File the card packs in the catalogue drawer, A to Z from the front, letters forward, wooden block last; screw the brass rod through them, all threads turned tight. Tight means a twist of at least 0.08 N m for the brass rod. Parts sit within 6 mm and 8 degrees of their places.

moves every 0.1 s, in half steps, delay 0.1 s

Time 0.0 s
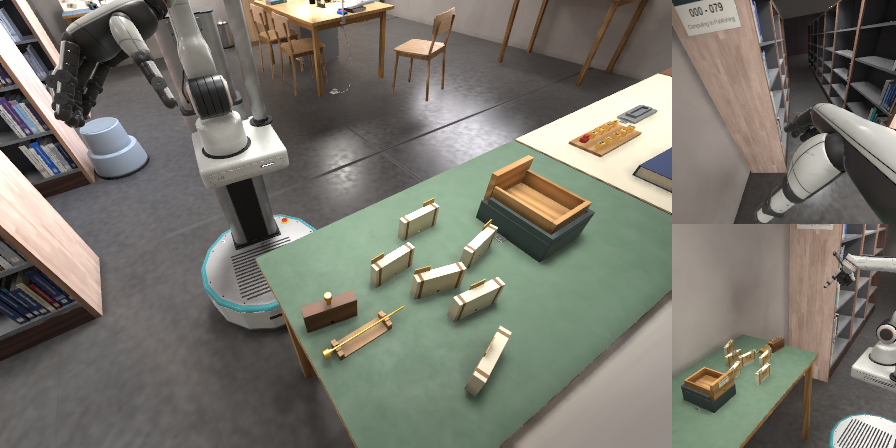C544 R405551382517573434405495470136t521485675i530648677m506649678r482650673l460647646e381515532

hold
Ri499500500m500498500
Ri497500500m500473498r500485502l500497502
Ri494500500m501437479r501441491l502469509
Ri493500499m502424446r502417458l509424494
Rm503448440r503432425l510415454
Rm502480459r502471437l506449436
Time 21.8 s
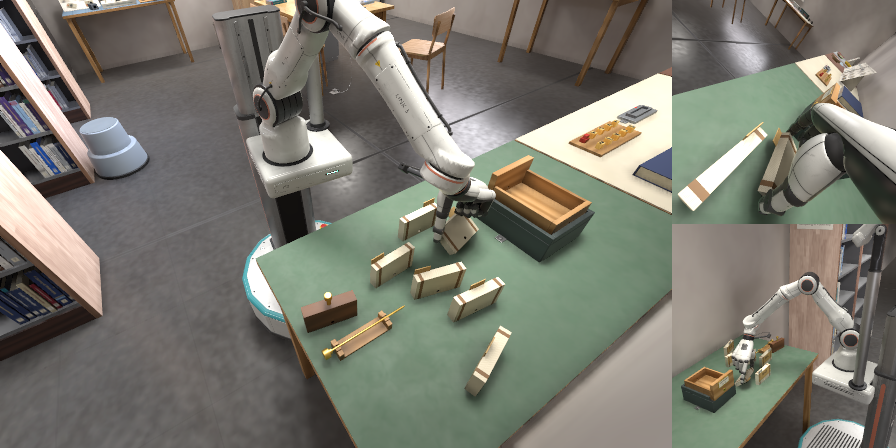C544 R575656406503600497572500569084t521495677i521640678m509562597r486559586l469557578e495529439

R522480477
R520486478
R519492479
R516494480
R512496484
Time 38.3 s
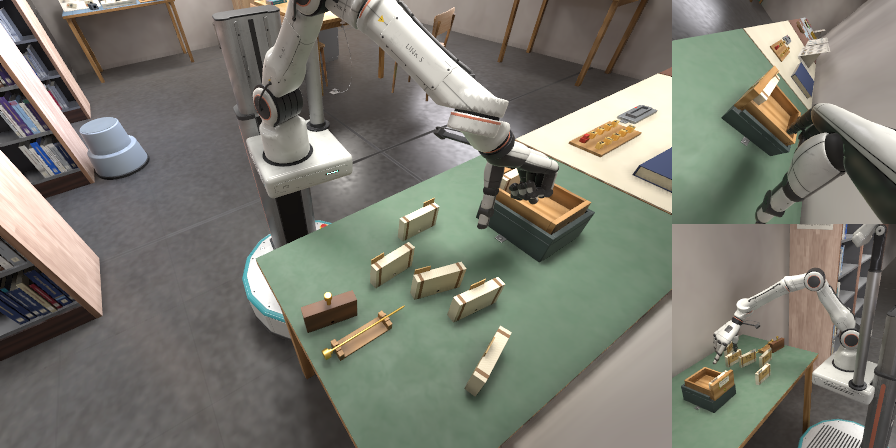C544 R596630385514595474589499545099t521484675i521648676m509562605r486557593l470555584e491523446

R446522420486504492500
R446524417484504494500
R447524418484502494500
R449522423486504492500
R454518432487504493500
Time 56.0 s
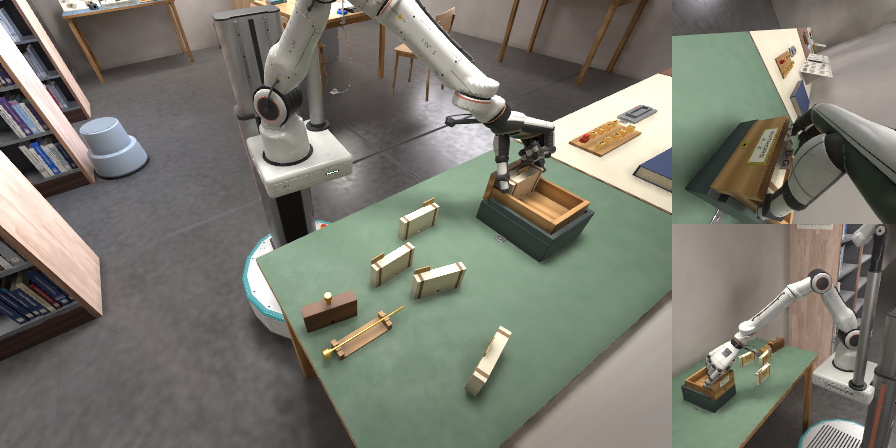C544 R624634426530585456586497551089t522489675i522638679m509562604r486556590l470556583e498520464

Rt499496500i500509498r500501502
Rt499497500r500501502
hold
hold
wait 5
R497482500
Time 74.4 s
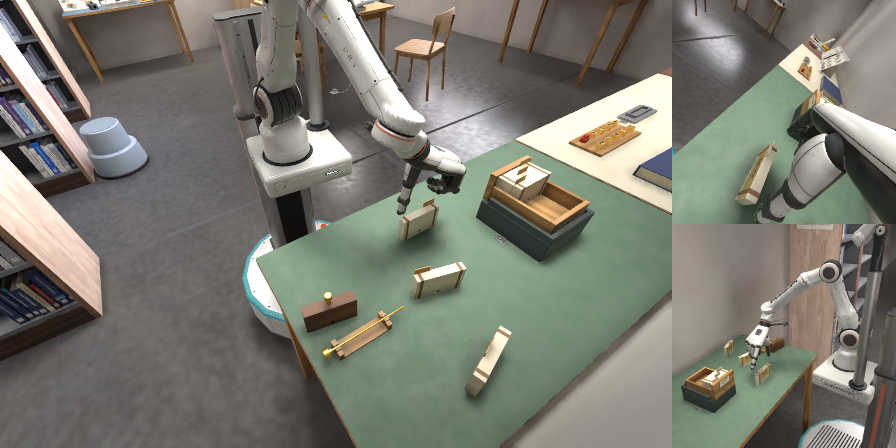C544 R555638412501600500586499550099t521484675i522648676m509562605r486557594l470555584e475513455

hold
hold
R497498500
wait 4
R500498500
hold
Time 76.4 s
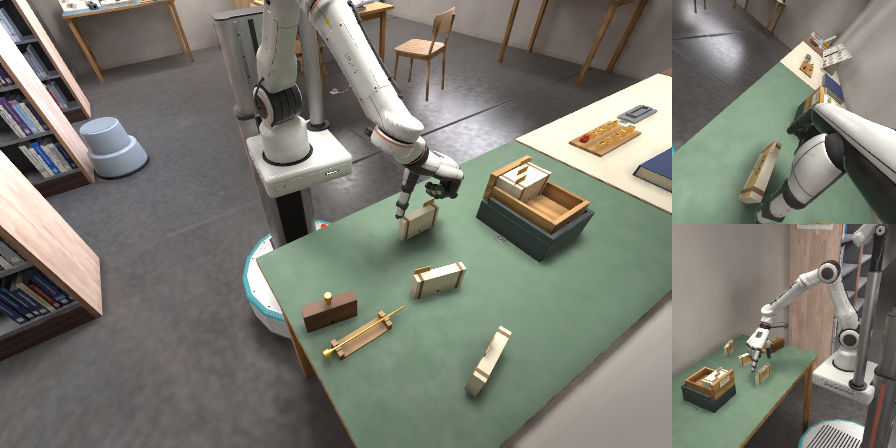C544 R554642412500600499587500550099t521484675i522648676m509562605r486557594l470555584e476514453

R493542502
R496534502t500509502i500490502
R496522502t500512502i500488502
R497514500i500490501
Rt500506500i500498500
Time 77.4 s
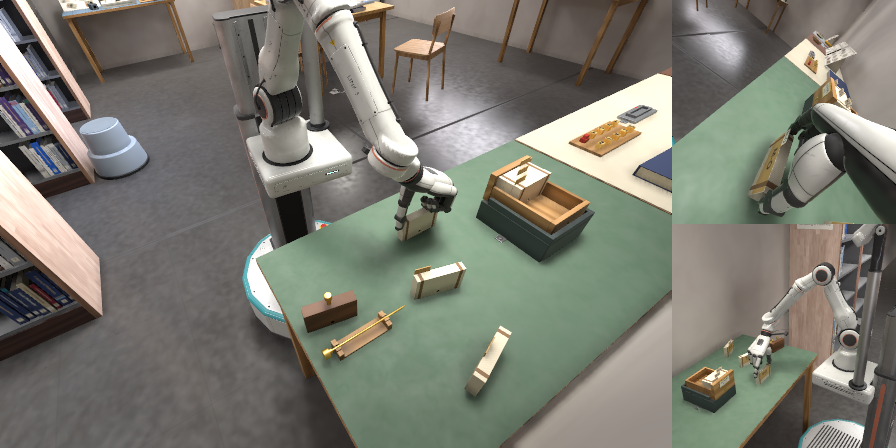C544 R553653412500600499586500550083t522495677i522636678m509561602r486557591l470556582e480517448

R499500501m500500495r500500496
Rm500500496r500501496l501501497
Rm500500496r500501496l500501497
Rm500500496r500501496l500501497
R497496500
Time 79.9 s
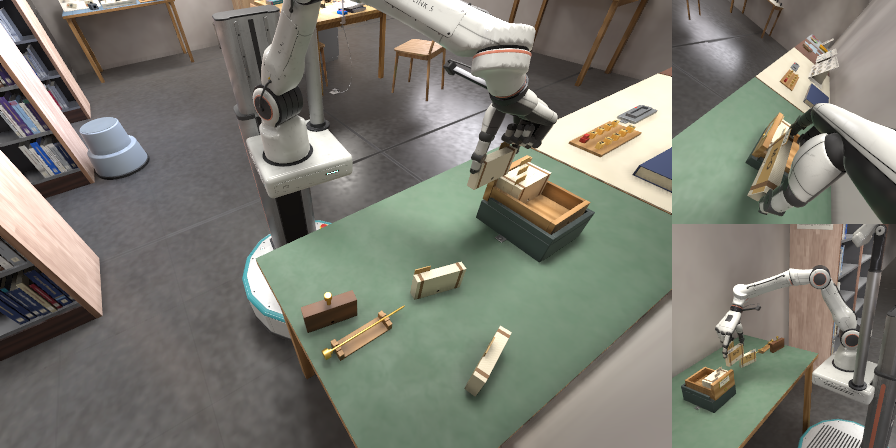C544 R599607413498600500586502551083t521496677i521636678m509564589r486561580l469559572e495523451

R602484502
R601486503500498497500
R593488502
R581492501t499517502i501482502
R551504501
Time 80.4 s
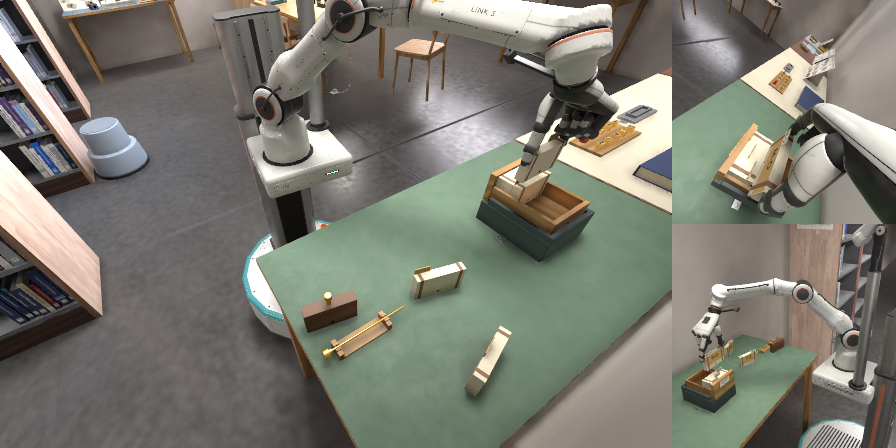C544 R624605413498600500585502552083t521496677i521636678m509564589r486561580l469559572e511538445

R523516502
R506516500
R499512499
hold
R497498500
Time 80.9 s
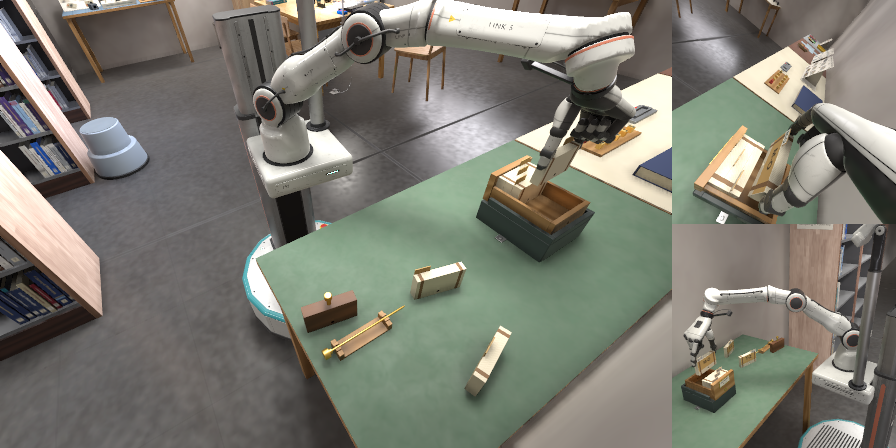C544 R632608414499600500585501552083t520496677i522636678m509564589r486561580l469559572e517546444

hold
hold
R494506500501500496500
R491514497504502493500
R487528493508502491500
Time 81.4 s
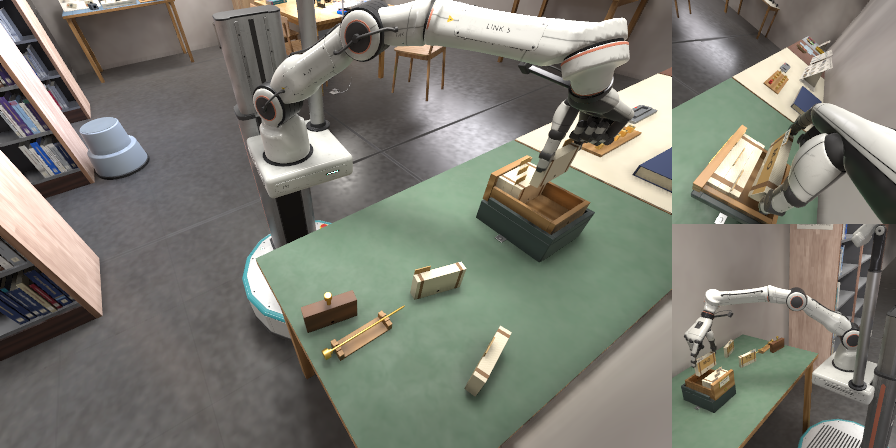C544 R631611413502600501586498552083t520496677i522636678m509564589r486561580l469559572e515544444

R487534493510502490500t501517502
R488534495508500491500
R493528499505500494500
R496528502
R494526500
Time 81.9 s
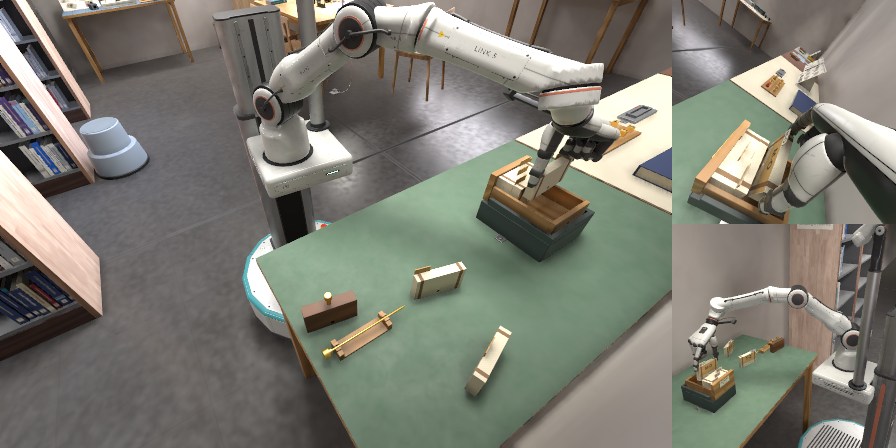C544 R630619412508599507585489551083t521496677i522636678m509564589r486561580l469559572e513542442

R491514497
R487506496
R491508497499500501500
R499516501497500503500
R500526508496500507500
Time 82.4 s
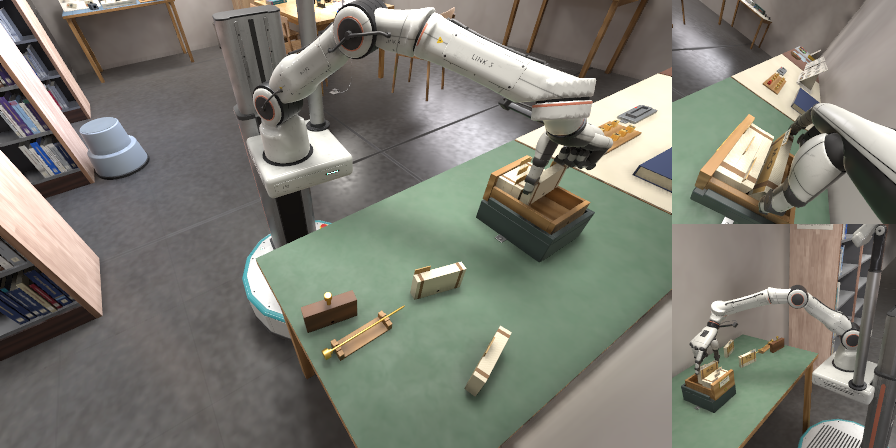C544 R629624412507600507585490551083t521496677i522636678m509564589r486561580l469559572e514543441

R502526513493500510500
R502524515492500509500
R501522514493500507500
R499518510494500503500
R500512506496500502500t502516502i500482502
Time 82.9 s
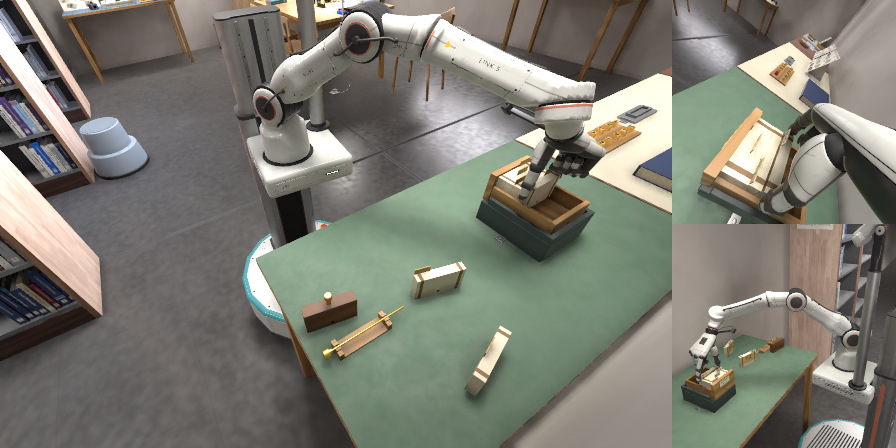C544 R630631414500600502586499551083t521496677i522636678m509564589r486561580l469559572e517546443

R496508504
R497504503499500499500
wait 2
Rt501512502i500487502
Rt500504501i500496501
Rt500499500i500501500
Ri500501500
Rt500499500i500502500
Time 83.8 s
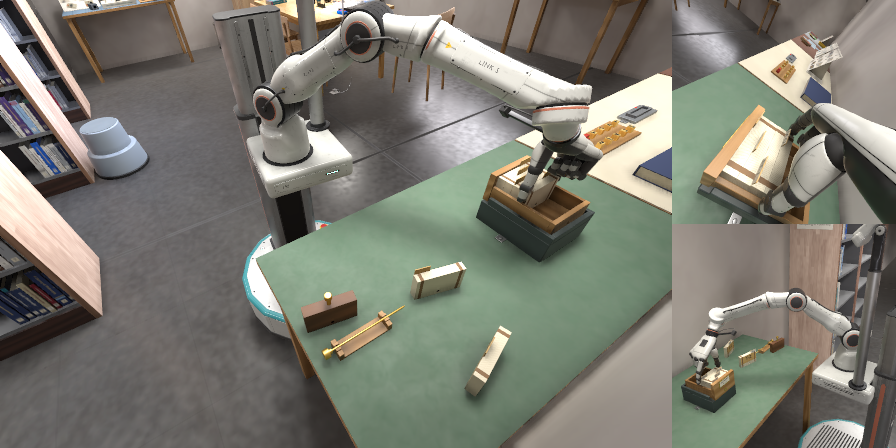C544 R630633415500600500586500551086t520493677i521638678m509564589r486561580l469559572e517545444

Rt500499500i500502500
Rt501496500i500506500m500499503r500499502l500499502
Rt501492498i500509498m500499508r500500505
Rm500499508r500497508l501497507
Rm500500509r500499504l501498505
Rt500499500m500499508r500496506
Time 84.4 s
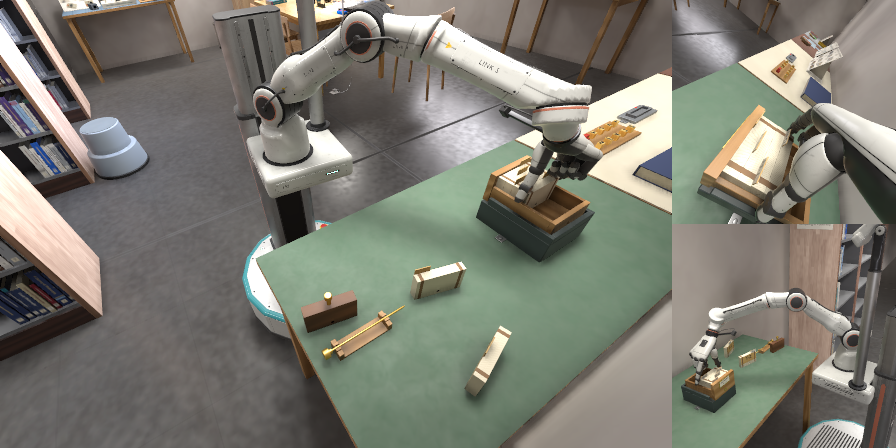C544 R630633415500600500586500551099t521485675i521648676m509563597r486559586l469556577e517545444

Rm500499506r500497505l501498504
Ri501500500m500499504
Rr500500503l501499503
Rr500501502l500501502
hold
Rl500501502
hold
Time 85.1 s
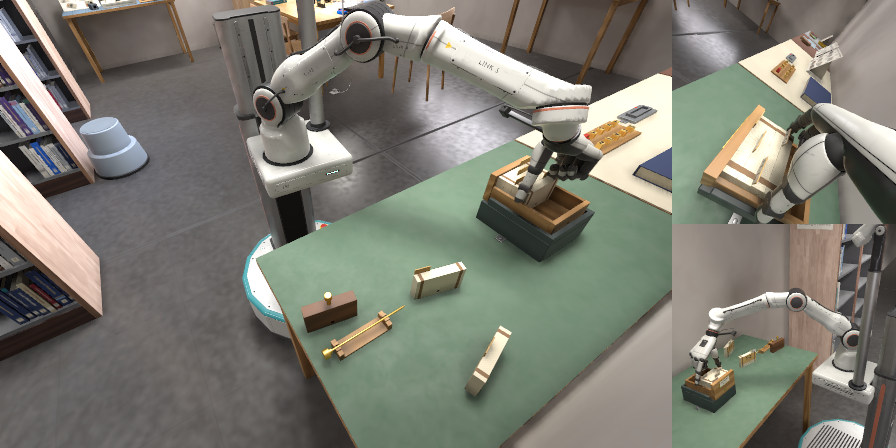C544 R630633415500600500586500551100t521484675i522648676m509561605r486557594l470555584e517545444

hold
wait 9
R496482502
R497464500
R497442500
R494436495
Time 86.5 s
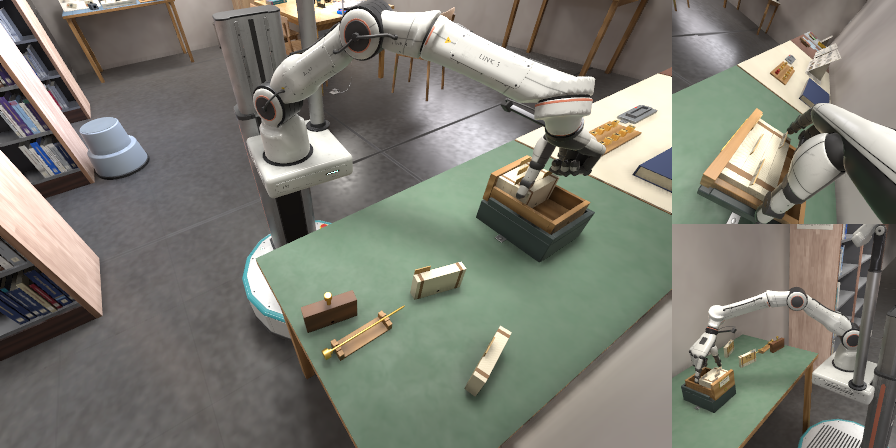C544 R630629415500600500586500551100t521484675i522648676m509561605r486557594l470555585e516544444

R478448471497496497500
R461468445493494493500
R451492427491494492500
R445508419491494492500
R443520414491494492500
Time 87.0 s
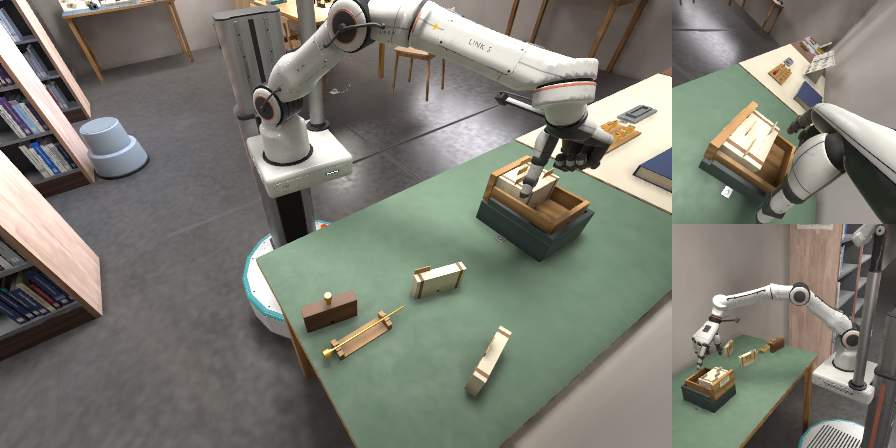C544 R622620401505600494584499555100t521484675i522648676m509561605r486557594l470555585e511540442

R443518414490494490500
R443518417488492492500
R443518417488492492500
R445518416488494492500
R445518416488494492500
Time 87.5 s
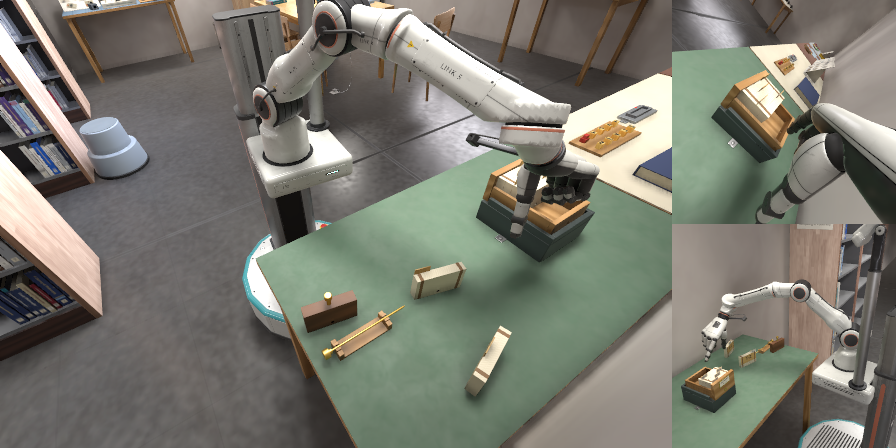C544 R607626377515598485580497561100t521484675i522648676m509561605r486557594l470555585e503539434

R443518417488494492500
R443518414488492492500
R443518414490492490500
R445520416490494490500
R443518414488494492500
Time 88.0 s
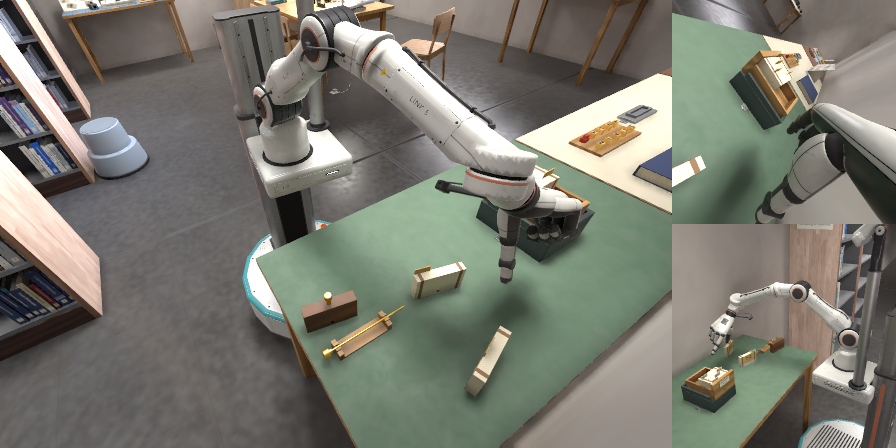C544 R593631354525594477575496566100t521484675i522648676m509561605r486557594l470555585e497543424

R445518416488494492500
R445520416490494490500
R443520414490494490500
R445518416487494491500
R448516421488494492500
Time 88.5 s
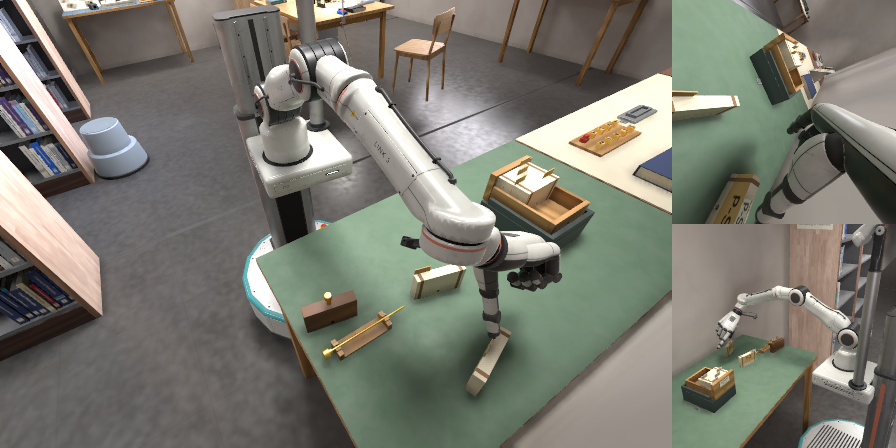C544 R579636330535589470570497571100t521484675i522648676m509561605r486557594l470555585e490553412

R452516431490496493500
R463514443493496493500
R476508464494498495500
R488502481
R494498492497500500500
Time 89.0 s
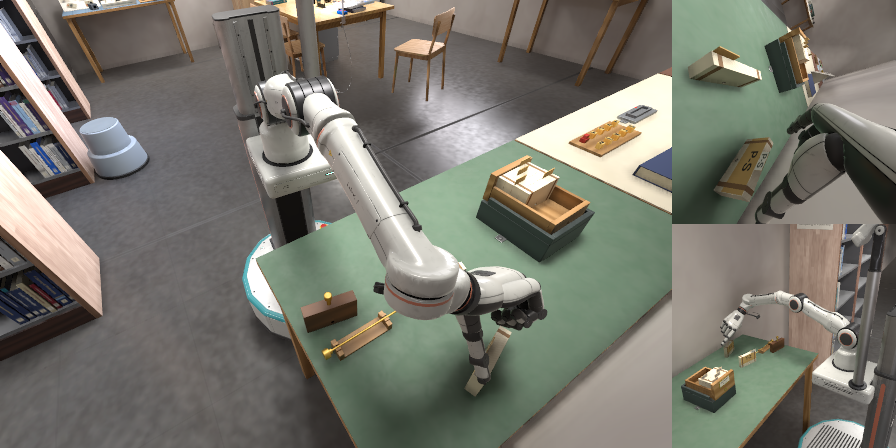C544 R569640314541584466567497574100t521484675i522648676m509561605r486557594l470555585e485566403

hold
hold
hold
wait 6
R497500503
R496510502
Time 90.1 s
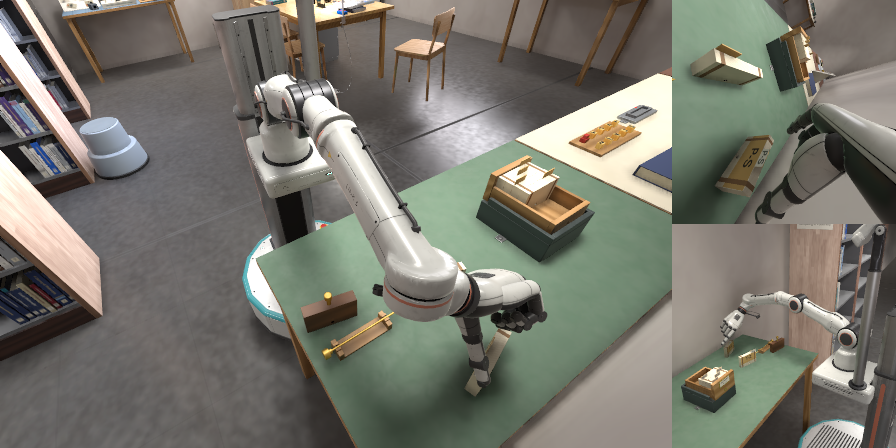C544 R569640314541584465567498575100t521484675i522648676m509561605r486557594l470555585e485568403

R493524499
R491536497
R493540499
R497536500
R499534501t500503501i499490502
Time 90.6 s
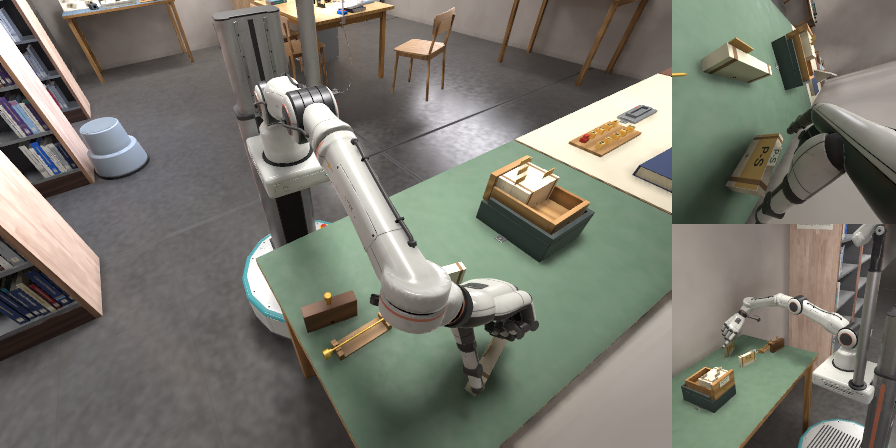C544 R568647313541584465567498575100t521484675i522648676m509561605r486557594l470555585e485571401

R499522501t500505501i499488502
R497512503i500490501
Rt500505500i500499500
R499500501t500506500
Rt500507500
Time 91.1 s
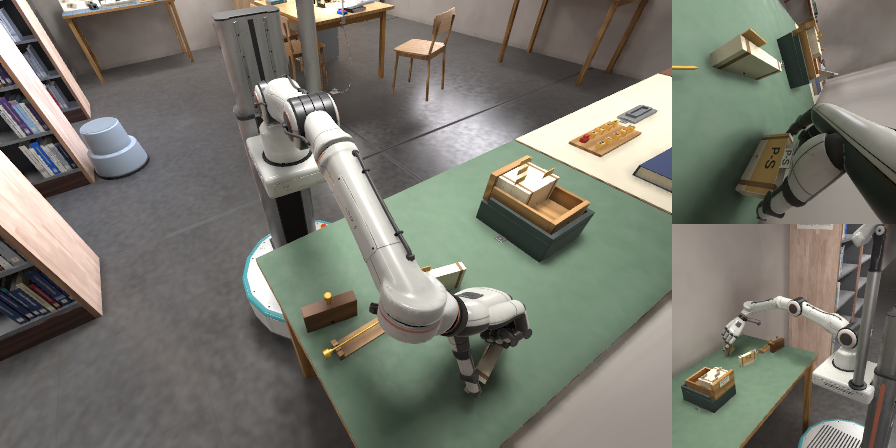C544 R568653313541584465567498575088t521490676i521637678m509561605r486557594l470555585e485573401

Rt500502501i500498501
Rt500507502i500491502m500500499r500500499l501500499
Rt500513502i501484502m500500495r500500496l501500496
Rt500519502i501481502
Rm500500495r500500496l501501496
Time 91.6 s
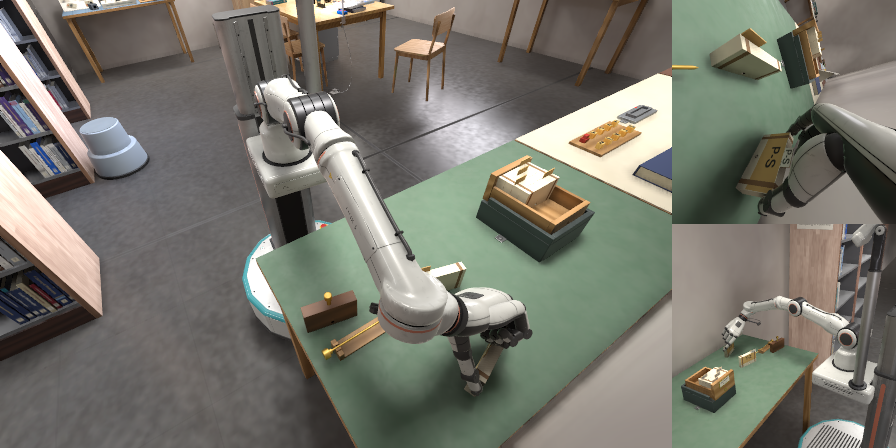C544 R568653313541584465567498575083t521494677i521637678m509562604r486557592l470556583e485573401

Rm500500495r500500496l501501496
Rr500500496
Rm500500496r500501496l500501497 B500501500
Rm500500496r500501496l500501497 B499509500
B497524500
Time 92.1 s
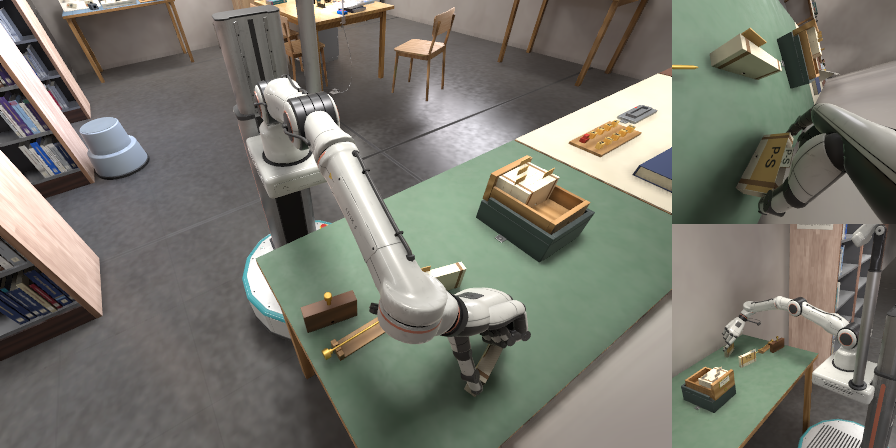C544 R568653313541584465567498574082t521495677i521636678m509562596r486557586l470557577e485573401

Rt501517502m500501496r499501496l500501497 B495539500
B493549500
B493551500
Rm500502498r500502499l500501499 B494546500
B495535500
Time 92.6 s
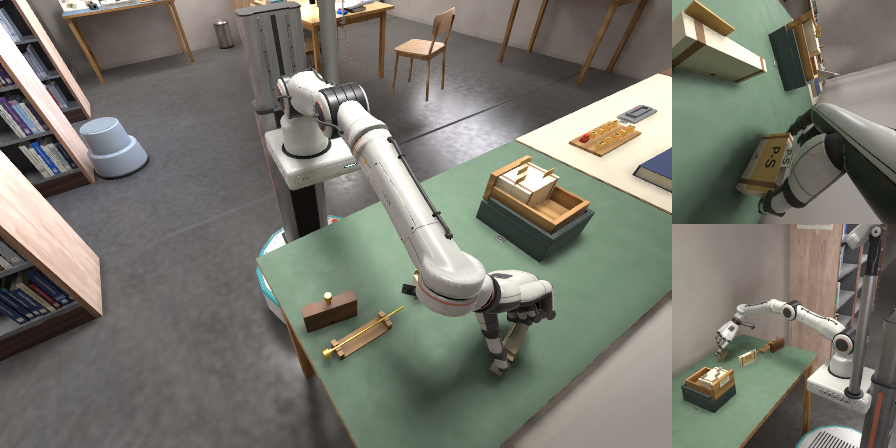C544 R586653324541584465567498575083t522495677i521636678m509563590r486558581l469559573e503573412

B497518500
Rr499502499
hold
hold
hold
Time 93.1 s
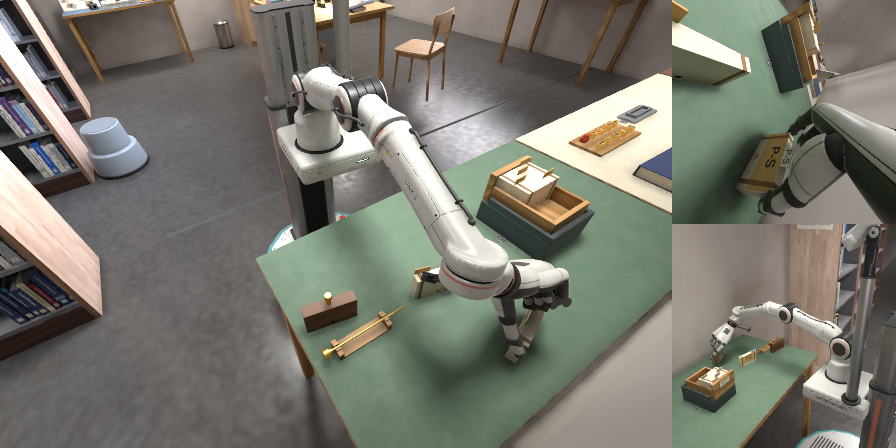C544 R593653328541584465567498574083t522495677i521636678m509564589r486561580l469560572e511573416

hold
hold
R499494501
R499480501
R499462501
